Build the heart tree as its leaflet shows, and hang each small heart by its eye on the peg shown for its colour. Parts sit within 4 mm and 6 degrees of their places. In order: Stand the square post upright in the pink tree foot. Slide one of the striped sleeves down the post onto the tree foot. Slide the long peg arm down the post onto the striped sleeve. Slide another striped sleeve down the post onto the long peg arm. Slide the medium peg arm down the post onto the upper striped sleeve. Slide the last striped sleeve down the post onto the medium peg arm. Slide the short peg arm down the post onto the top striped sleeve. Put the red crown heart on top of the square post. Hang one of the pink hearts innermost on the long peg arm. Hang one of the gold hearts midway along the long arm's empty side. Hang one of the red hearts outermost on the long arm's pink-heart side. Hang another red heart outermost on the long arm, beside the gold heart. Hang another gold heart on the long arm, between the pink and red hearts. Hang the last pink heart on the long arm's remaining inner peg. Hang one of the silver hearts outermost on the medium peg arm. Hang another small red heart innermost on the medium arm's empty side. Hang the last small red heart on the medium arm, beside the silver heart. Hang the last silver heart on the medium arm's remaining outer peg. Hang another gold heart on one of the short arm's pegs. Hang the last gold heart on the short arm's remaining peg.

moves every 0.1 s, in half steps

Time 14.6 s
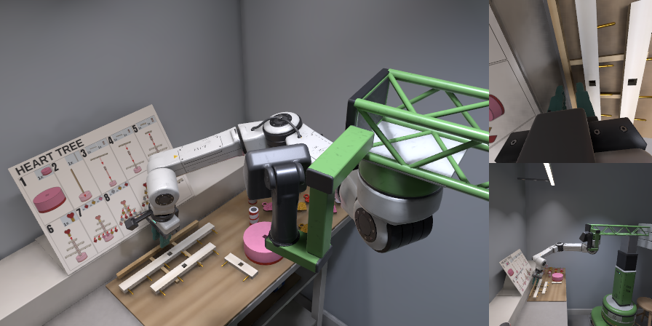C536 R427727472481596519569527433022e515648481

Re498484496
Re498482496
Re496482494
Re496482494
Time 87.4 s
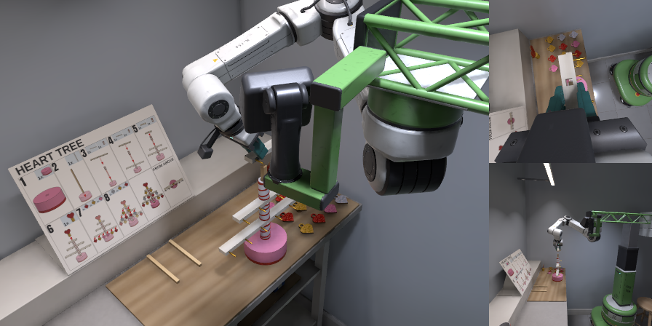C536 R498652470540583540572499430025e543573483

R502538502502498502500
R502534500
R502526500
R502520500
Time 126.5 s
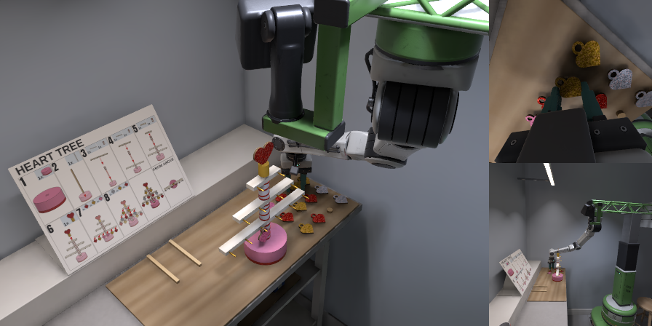C536 R528733534499600502600501502037e576649466

R537470465518500522500
R545482459525500528500
R545492457527500529500
R543496455525500530500
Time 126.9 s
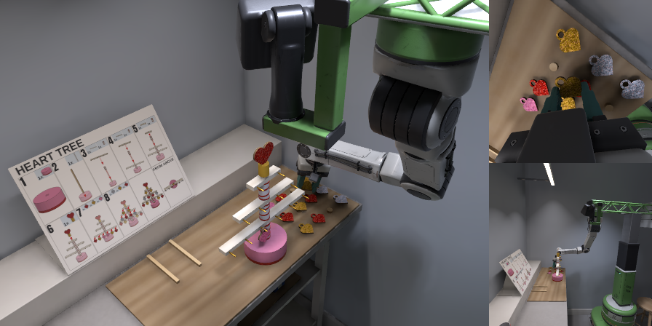C536 R537728525481596519598518504037e595659444

R543494457525500528500e554534379
R541494457527500527500e556514389
R537494455527500527500e552506391
R529492453525500530500
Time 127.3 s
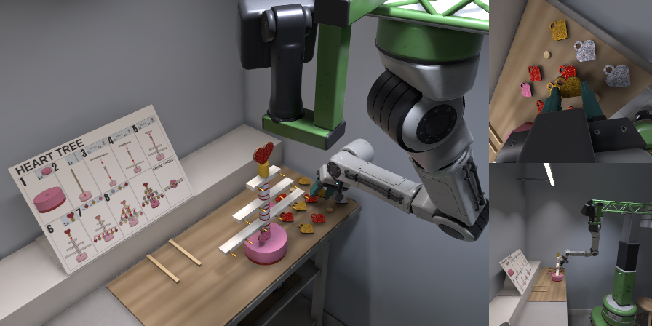C536 R545727517465587535594534508037e606664419

R521490454525500530500
R511490454527500527500
R503490452527500527500
R493488452525498530500
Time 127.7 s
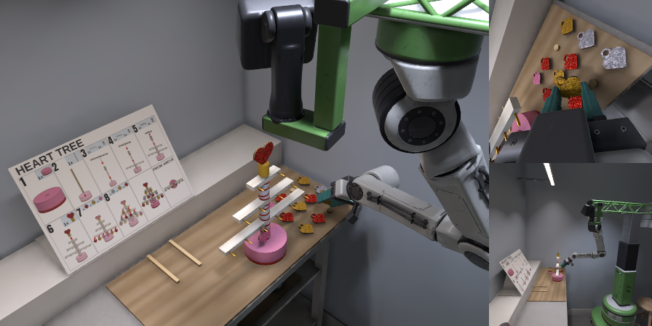C536 R548724506447567553584552518037e611663399

R485488450525498530500
R475488448527500527500
R465484449527500527500
R459484449527500529500
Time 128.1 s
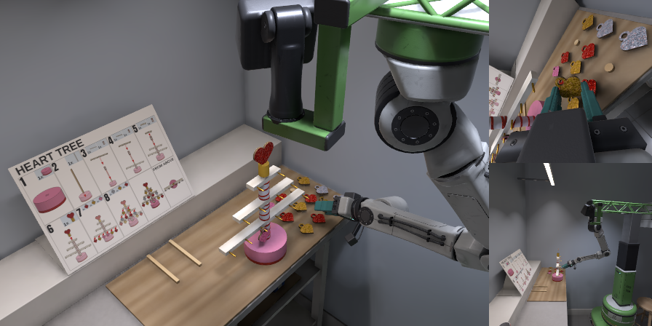C536 R544722496437546562573562528037e615659389

R455484447527498529500
R453484445527498527500
R453484447525500528500
R453484451525500528500
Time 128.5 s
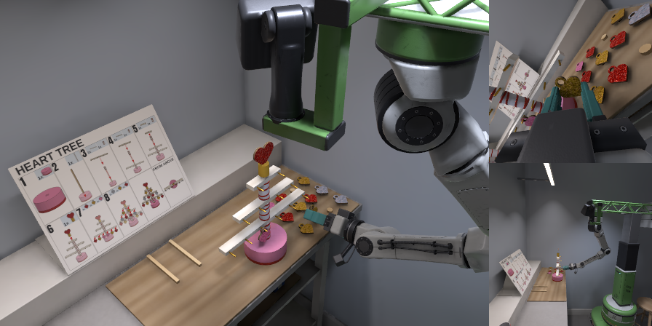C536 R532718483429517569558570543037e619656393

R455486459522500524500
R462490483514500516500
R468494505
R480498510502500502500
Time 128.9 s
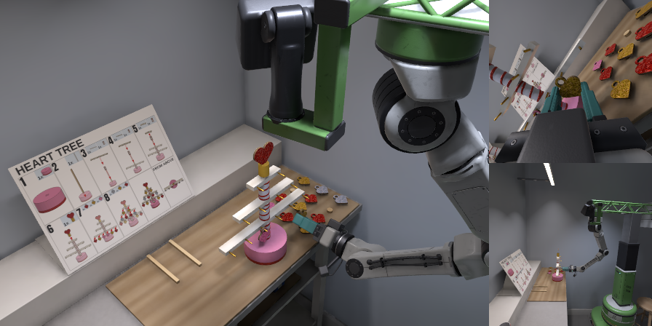C536 R524716479428501570549571550037e615660396

hold
hold
hold
R494498508
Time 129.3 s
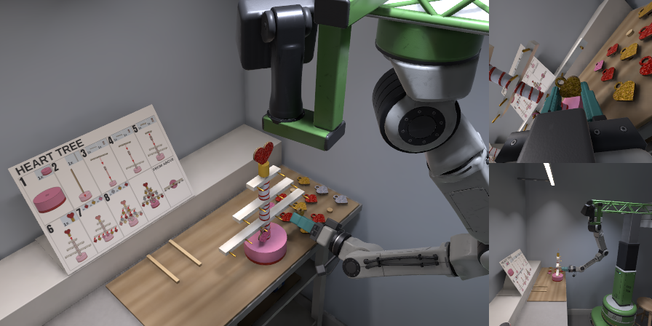C536 R523716480428500570549571551037e614660396

R486498514
R482500516
R484500516
R488500512
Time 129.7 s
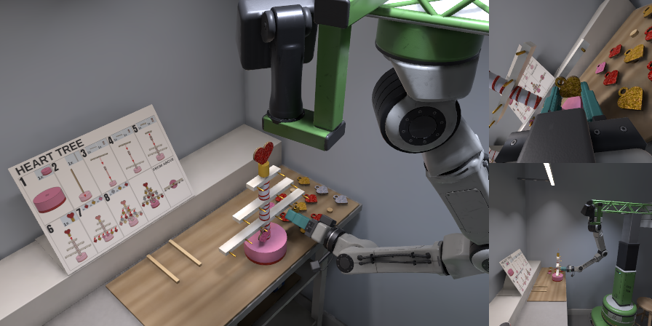C536 R520716483428500570549571551037e612662398

R492502508
hold
R498502500
R500502500
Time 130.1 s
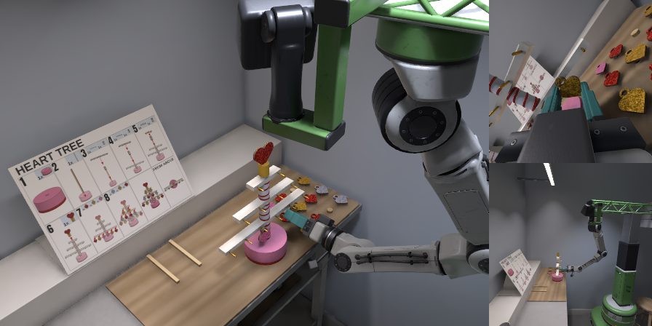C536 R519717484428500570549571551037e611663398

hold
R500500500
hold
R500500500500500500510
R500500500500500500505
hold
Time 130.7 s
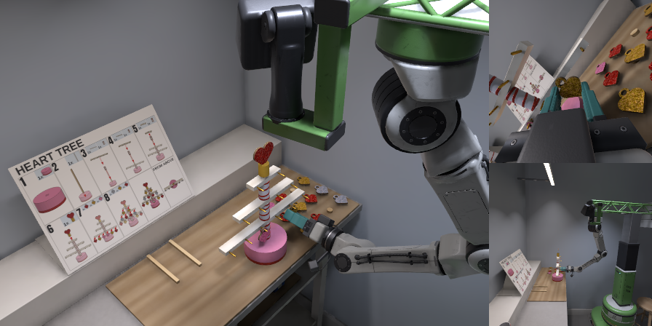C536 R519717484428500570549571551043e610663398

hold
R504498496
R518498484
R531498471498498498507
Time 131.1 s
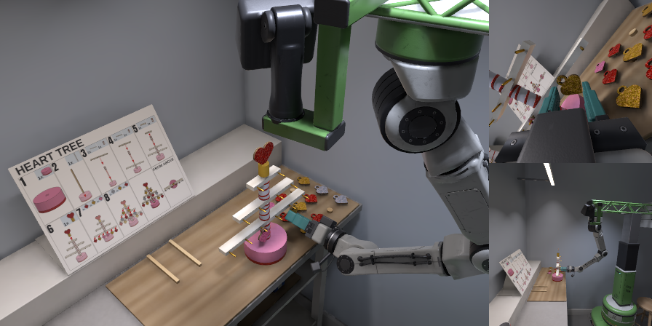C536 R520717483428500570549571551042e612662397

R531488469494494488500
R523480474488488478500
R516474480485484472500
R508472486485484470500
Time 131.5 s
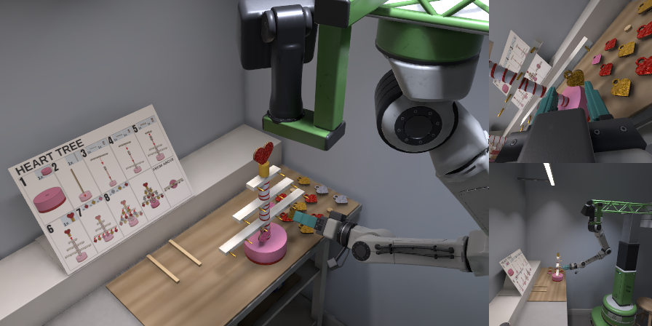C536 R526712477424519562556566549049e620655390

R504472492485484470500
R506474496483484470500
R510480498483482470500
R510484504483482470500
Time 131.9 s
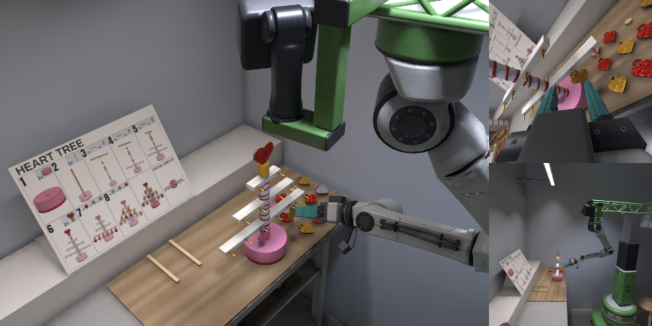C536 R527708476423539551563560549049e620653382

R512488510483484470500e504500524
R514490514483484470500
R516492520483484470500
R518496524483484470500
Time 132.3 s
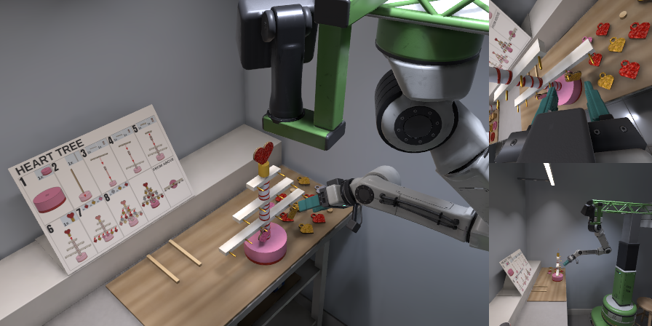C536 R531705479430563534570551550049e623652391

R519498528485484470500
R517496530485484470500
R511496536483484470500
R505496542483484468500
